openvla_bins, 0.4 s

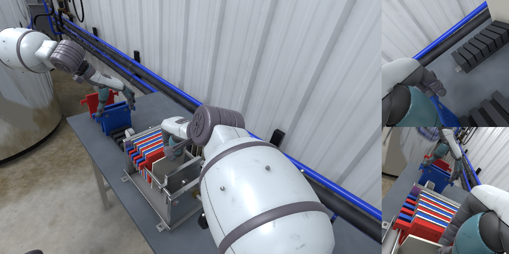R -59 79 623, -18 69 70, -45 -69 57, 0, tips 22 48 153, 25 67 155, 9 56 79. L -308 -75 857, -7 80 60, -82 30 -49, 115, tips 21 11 152, 30 -120 155, 6 -128 154. Base. Camera 605, 9 -80 -59

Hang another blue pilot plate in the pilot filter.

127 126 127 134 124 128 0 127 124 129 127 132 129 128 128 128 128 128 128 128 128 128 200 128 119 131 128 134 129 128 132 129 128 128 128
